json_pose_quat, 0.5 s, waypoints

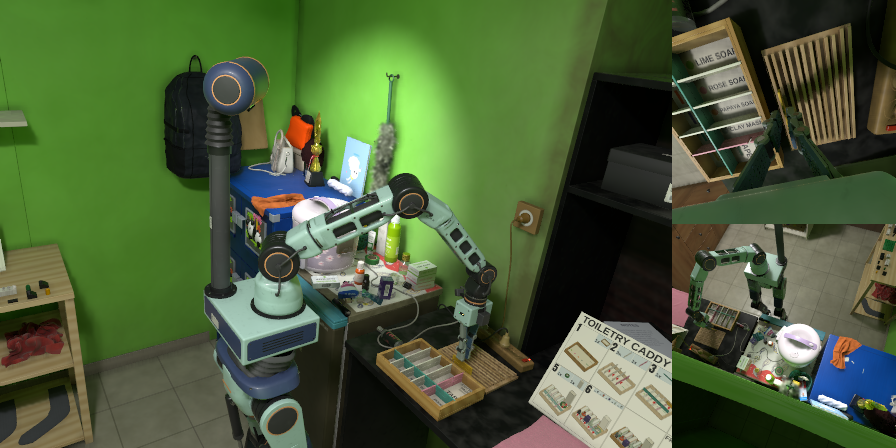R 546 -240 10, 0 0 -100, 100 0 0, 12. Base. Camera -542 -1033 920, 54 75 -38, 83 -55 8
{"arm": {"position": [0.546, -0.240, 0.010], "rotation": [0.000, 0.708, 0.706, -0.003], "gripper": 0.012}, "base": [0.000, 0.000, 0.000]}

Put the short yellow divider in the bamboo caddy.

{"arm": {"position": [0.548, -0.240, -0.012], "rotation": [0.001, 0.711, 0.703, -0.003]}}
